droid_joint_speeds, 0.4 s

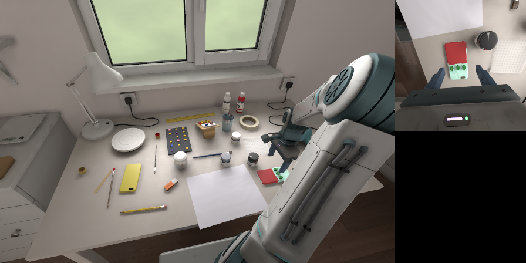R joints 60 22 24 118 -13 43 61, 386 -276 839, 0 0 -100, 100 0 0, 76. Torso joints 403. Base. Head -11 42. Camera 5 134 1421, 72 -14 -67, -20 -98 0

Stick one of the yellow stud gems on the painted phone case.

[-0.40, 0.01, 0.10, 0.01, -0.07, 0.00, 0.55, 0.43, -0.001, 0.000, 0.000, 0.000, 0.00, 0.00]
